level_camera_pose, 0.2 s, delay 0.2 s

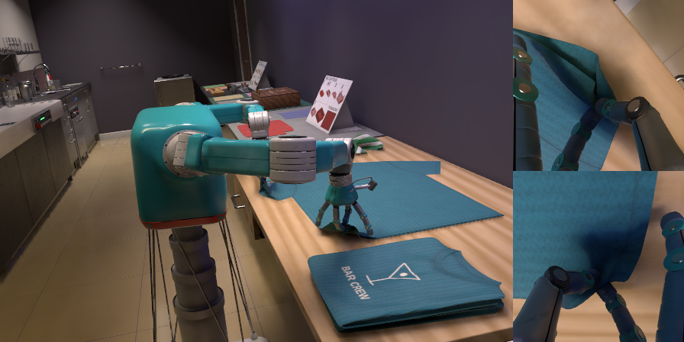R 179 525 1148, 0 100 1, -57 0 -82, 0, tips 0 -6 120, 76 0 122, 0 6 118, -75 0 122. L -25 510 1597, -1 100 1, -98 0 -18, 0, tips 0 6 121, 83 0 119, 0 -6 121, -75 0 122. Base. Camera 1357, -3 29 96, 99 11 0
R545631537500600501443500418000t500500500i500500500m500500500r500500500 L494628649499600501402500482000t500500500i500500500m500500500r500500500 B500500500

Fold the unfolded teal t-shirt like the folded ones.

R546627537t500521483i501500499m500472474 L498618650t500477480i502500499m500533468
